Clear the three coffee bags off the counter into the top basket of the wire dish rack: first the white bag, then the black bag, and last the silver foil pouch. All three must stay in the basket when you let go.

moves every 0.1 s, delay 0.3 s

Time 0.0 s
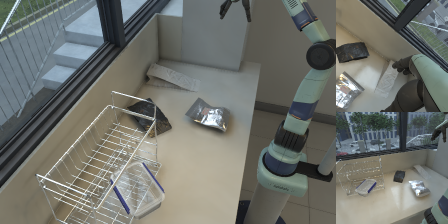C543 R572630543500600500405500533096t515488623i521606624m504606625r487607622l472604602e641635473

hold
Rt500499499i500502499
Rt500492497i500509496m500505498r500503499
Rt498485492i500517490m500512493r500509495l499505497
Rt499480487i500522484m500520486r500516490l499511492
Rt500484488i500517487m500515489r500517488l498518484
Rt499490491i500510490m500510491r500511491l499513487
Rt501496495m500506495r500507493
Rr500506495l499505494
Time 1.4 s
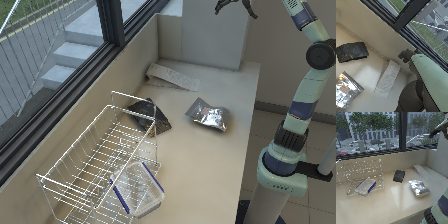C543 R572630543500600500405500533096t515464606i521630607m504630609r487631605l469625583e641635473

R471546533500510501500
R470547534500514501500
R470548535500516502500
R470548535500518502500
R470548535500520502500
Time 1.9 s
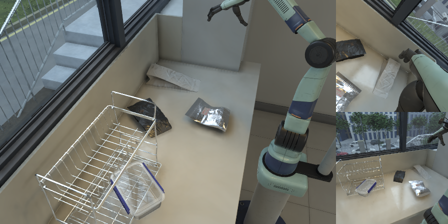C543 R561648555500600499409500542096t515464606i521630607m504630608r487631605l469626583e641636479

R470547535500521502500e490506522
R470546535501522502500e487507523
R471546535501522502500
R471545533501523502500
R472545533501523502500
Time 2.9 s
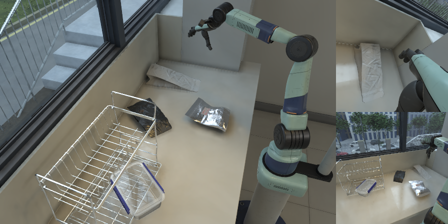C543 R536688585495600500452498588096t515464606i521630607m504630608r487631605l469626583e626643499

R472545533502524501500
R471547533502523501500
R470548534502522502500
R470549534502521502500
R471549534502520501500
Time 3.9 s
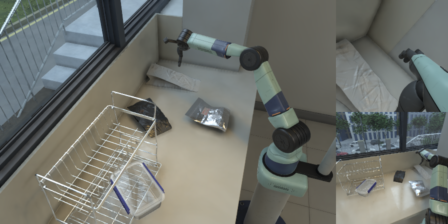C543 R512729615493599507515494599096t515464606i521630607m504630608r487631605l469626583e586673521

R483547518
R490533512502501501500
R495518506
hold
R500501500
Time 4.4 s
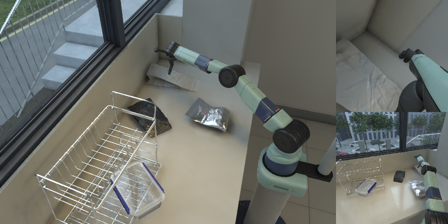C543 R503749625493599509525493597096t515464606i521630607m504630608r487631605l469626583e572700526

hold
hold
R500504500
R499523501499500499500
R497544501498500498500
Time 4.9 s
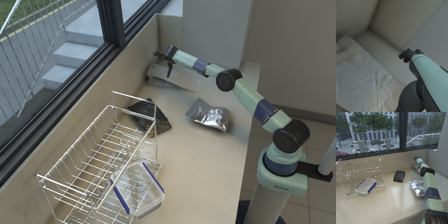C543 R503752626492599510525492597096t515464606i521630607m504630608r487631605l469626583e572701526

R496550501
R497540500498500499500
R498521500
R499510500
hold
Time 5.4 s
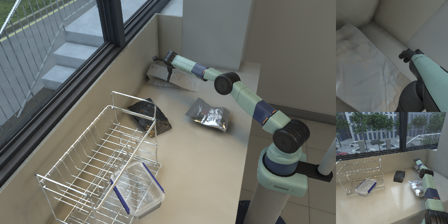C543 R502765626494599508524494597096t515464606i521630607m504630608r487631605l469626583e570710527

hold
hold
Rt500504504i500494505m500494505r500493506l502495506
Rt500512510i500488510m500488510r500487510l503490511
Rm500488509r500487510l502490511
Rt500510507i500488509m500488509r500487509l501490509
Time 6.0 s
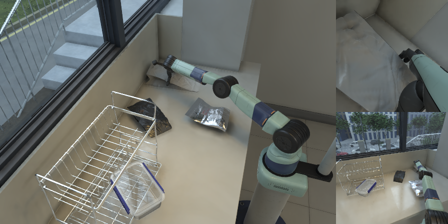C543 R502769626494600507525495597096t515464607i521629608m504629609r487630606l469625584e569713527

Rt500507504i500487508m500488508r500488508l500489509
Ri500487508m500488507r500487506l500489508
Rt500505503i500486506m500487504r500487503l501490507
Rt500506503i500487503m500487501r500487501l501490506
Rt500508505i500489502m500488501r500487500l501492504
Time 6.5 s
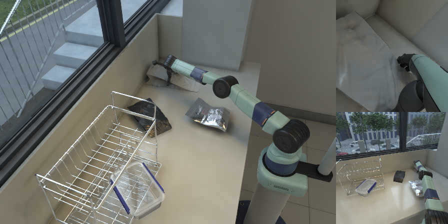C543 R502769626494600507525494597096t515477617i521612621m504612623r487611620l471609599e569713527

Rt500510504i500488500m500488500r500489500l500491504
Rt500514504i500493500m500495500r500494500l500498501
Rt499514503i500494500m500495500r500496500l500499501
Rt499513502i500496500l500497501
Rt499510501l500497501
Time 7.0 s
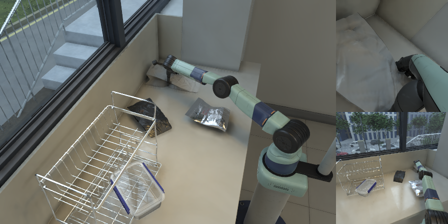C543 R502769626494600507525494597094t516485622i521594625m504593625r488593621l472594607e569713527

Rt499509501
Rt499509501i500498501
Rt500510502i500494501m500498500r500493500l500494501
Rt501525501i500486501m500494500
Rt501537497i500479499m500490499
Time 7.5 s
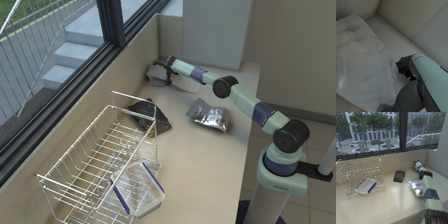C543 R502769626494600507525495597079t515497624i521592625m504590626r488591621l472592608e569713527

Rt501537495i500480498m500491499r500497500l500498500
R500499499t501526494i500483497m500490498r500491500l500492500
R500492498501500500500t500512496i500486498m500488499r500484500l500485500
R500482494t499502499i500490499r500484500l500485500e507477500
R499470488501500501500t499498501i500494500m500495501r500488500l500489500
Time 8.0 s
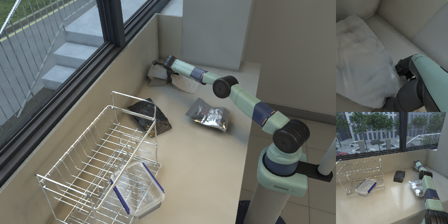C543 R502769626494600507525495597032t517530623i521574625m504579624r488583621l472585609e569712527

R498460480500499501500t499498501m500498501r500493500l500493500
R496453471500497500500t499499501r500495500l500495500
R496449464500495499500t499500500i500497500m500499500r500496500l500496500
R495448458500494499500t499501500i500498500m500499500l500497500
R496449456499493499500r500497500l500497500
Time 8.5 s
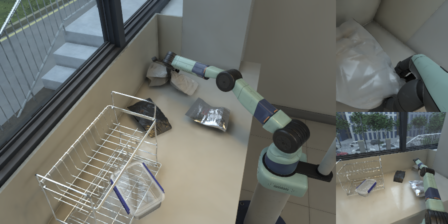C543 R501756620493599508523494597030t516524624i521568625m504569625r488566622l472568609e573697525

R495451454499493500500t500502500
R495451453499492500500
R494452452500492500500t500502499e518460477
R494453452500491499500
R494454452500491499500
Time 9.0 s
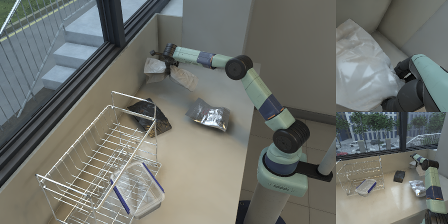C543 R498734601493599508513493599032t516521625i520567625m504569625r488564622l472565609e580673515

R494457453500491500500t499502500
R496470467500494500500
R498485483
hold
hold
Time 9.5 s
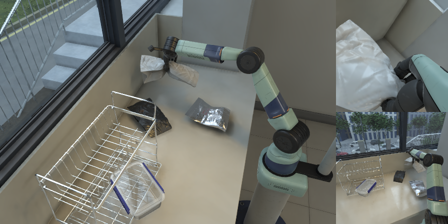C543 R495714580493599507500493600035t515518624i520567625m504568625r488563622l472565609e587659504

hold
hold
hold
hold
hold
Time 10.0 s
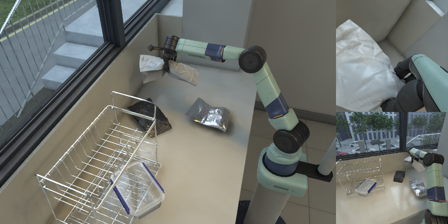C543 R495714579493600507500493600035t515518624i520567625m504569625r488563622l472565609e587659504

R497485483500496500500
R495470466500492500500
R493457450500489501500
R493457448500489500500e517479479
R492457447500489500500e515482481
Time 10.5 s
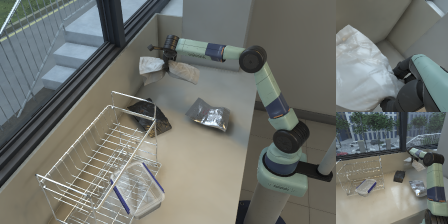C543 R494710575493599507496493600035t515518624i520568625m504569625r488563622l472565609e588656501

R491458448500489500500
R492459447500488500500
R491460447501488500500
R491460446501488500500
R490461446500488500500
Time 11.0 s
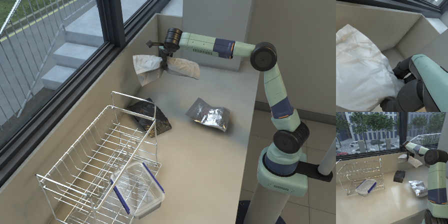C543 R490690550491599506478492597035t515518624i521568625m504569625r488563622l472565609e595648492

R491461446500488500500
R490463445500487500500
R489464444500487500500e500497489
R488465444500487501500
R487465443500487501500
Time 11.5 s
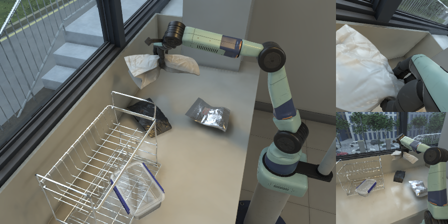C543 R485673526490599505460491591035t515518624i521568625m504569625r488563622l472565609e597644484

R487467443500487501500
R486469442500487501500
R486470442501487501500
R485471441501487502500
R484473441501487503500
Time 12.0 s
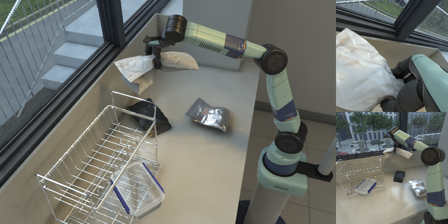C543 R480659503488599504445490583035t515518624i521568625m504569625r488563622l472565609e594644479

R483475440501487505500
R483477440501488507500i500499500e485505484
R483479439501488509500
R482481440500488510500
R481483439500488512500
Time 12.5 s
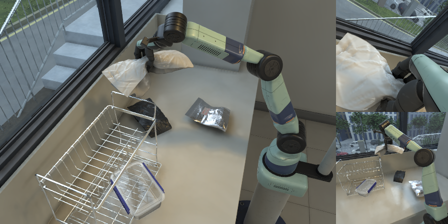C543 R472647477482598504430485570035t514519624i520568625m504569625r488563622l472565609e586646471

R479485439500488513500
R478487439500488514500
R476490439499488513500
R475494440499489513500
R472498440499489512500
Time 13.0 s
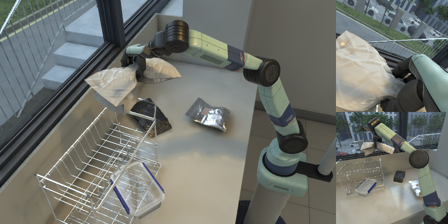C543 R462640451466594500423472556035t515519624i520568625m504569625r488563622l472565609e583647463

R470502442499490510500
R466508445499490508500
R463518450500490506500
R461527458501490505500
R461539471502491503500e473527490
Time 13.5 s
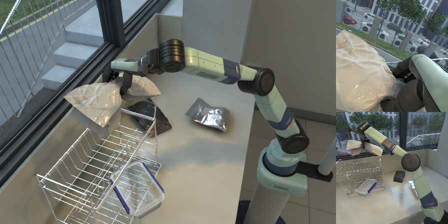C543 R449639425452587493420459544035t515519624i520568625m504569625r488563622l472565609e574653453

R464549483503492501500
R472558492504492499500
R480563495504493497500
R489565496504493494500
R494565494504494491500
